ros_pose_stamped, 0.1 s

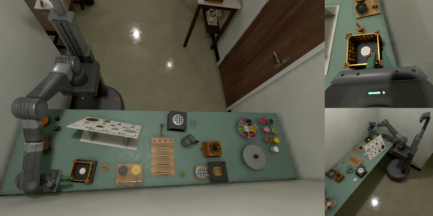R 783 56 905, 9 65 -76, 99 -14 0, 18. Base. Camera 735 474 2003, -37 15 -92, 5 99 14
pose: {position: {x: 0.7833, y: 0.0562, z: 0.9051}, orientation: {x: -0.706, y: -0.616, z: -0.263, w: 0.229}}
gripper: {position: 0.0176}
base: {forward: 0.0000, left: 0.0000, turn_left: 0.000}

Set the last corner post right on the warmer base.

pose: {position: {x: 0.7816, y: 0.0405, z: 0.9051}, orientation: {x: -0.706, y: -0.616, z: -0.263, w: 0.230}}
gripper: {position: 0.0136}
base: {forward: 0.0000, left: 0.0001, turn_left: 0.000}
